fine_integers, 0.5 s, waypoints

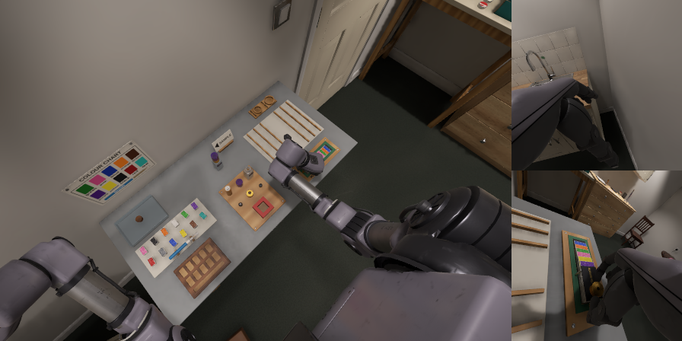R 294 -436 31, 0 0 -100, -61 -79 0, 16, tips 14 24 108, 22 64 110, 5 45 62, -12 43 56, -28 40 51. L 510 394 335, 40 14 -91, 12 -99 -10, 96, tips 15 12 123, 26 -105 124, 5 -106 125, -16 -106 122, -40 -102 103. Base. Camera 200 -40 887, 26 -26 -93, -71 -71 0
29425,-43635,3080,29705,-10178,-11,1586,1401,2371,10817,2245,6426,10987,500,4488,6240,-1176,4282,5610,-2776,4025,5132,50952,39406,33493,-29508,-1527,-6248,9600,1502,1197,12309,2592,-10543,12443,500,-10620,12530,-1612,-10640,12166,-3973,-10204,10317,0,0,0

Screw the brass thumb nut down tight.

29567,-44059,3480,30932,5389,25,1867,1510,2206,10854,2326,7036,10988,500,4316,7380,-1153,4049,6547,-2750,3831,5838,50932,39399,33482,-29506,-1527,-6247,9600,1500,1195,12310,2592,-10540,12445,500,-10616,12531,-1612,-10641,12165,-3972,-10203,10318,46,-83,8
